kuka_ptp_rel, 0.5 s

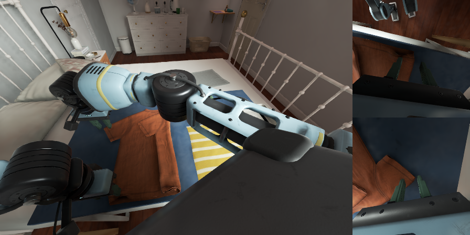R joints 120 -12 -95 40 -93 83 -103, 631 64 828, 10 -1 -99, 42 91 3, 32. L joints 123 35 -97 130 -92 82 -108, 360 99 832, -3 -5 -100, 40 92 -6, 47. Torso joints 336. Base. Head -31 49. Camera 204 -41 1233, 56 -34 -75, -52 -85 0

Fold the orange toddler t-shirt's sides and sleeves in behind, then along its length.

R: PTP_REL {A1 -0.80, A2 -0.08, A3 -0.36, A4 0.03, A5 -0.38, A6 -0.71, A7 0.21}
L: PTP_REL {A1 -1.47, A2 0.17, A3 -0.95, A4 -0.53, A5 -1.73, A6 -0.83, A7 -0.54}
L: GRIP(32.1)
